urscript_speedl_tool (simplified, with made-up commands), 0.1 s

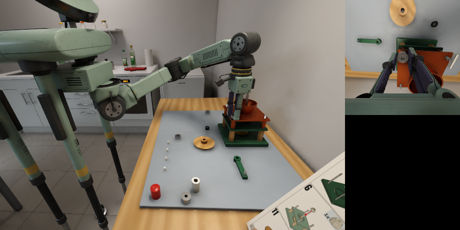R 230 275 543, 1 100 0, 0 0 100, 26. Base. Camera 429, -2 45 89, 100 4 0

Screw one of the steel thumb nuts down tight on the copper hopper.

speedl(in_tool([0.000, 0.000, 0.000, -0.07, -0.01, 0.73]), a=5)
rq_move(219)
set_base([0.000, 0.000, 0.00])
